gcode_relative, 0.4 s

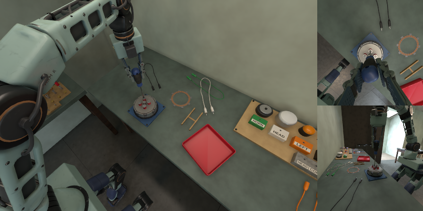R 552 132 253, 0 0 -100, 90 -44 -1, 32. Base. Camera 316 -253 689, 35 41 -84, 66 -75 -9

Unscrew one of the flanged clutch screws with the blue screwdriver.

G91 G1 X0.2 Y-1.0 Z0.1 A0.0 B-0.3 C49.8 S1.1
